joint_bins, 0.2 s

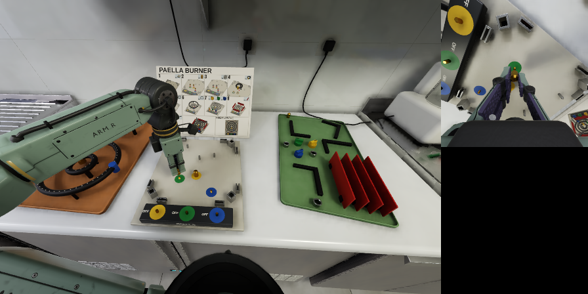R joints -90 110 76 121 -114 -92 -156, 576 165 79, 0 0 -100, 84 54 0, 13. Torso joints 616. Base. Head 3 43. Camera 239 4 489, 73 4 -68, 5 -100 0

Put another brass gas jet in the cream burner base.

128 126 132 130 132 130 127 1 128 128 128 128 128 128
